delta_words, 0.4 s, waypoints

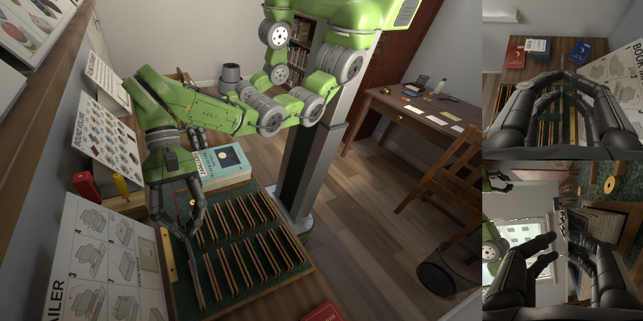R -136 574 714, 40 18 -90, -7 98 16, 17, tips 19 -16 146, 18 16 147, -18 16 146, -18 -15 146. L -84 361 216, 26 74 -62, -92 0 -40, 0, tips 18 7 146, 18 -6 146, -18 -8 146, -18 6 146. Base. Camera 695, 3 66 75, 100 -5 0

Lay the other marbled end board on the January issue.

R left 11 up 16 away 25 tipnear 1 tipleft 1 open 4t500499500i500502500m500502500r500497500 L up 83 away 1 tipaway 0t500497498i500504498m500505499r500495498 B500500500
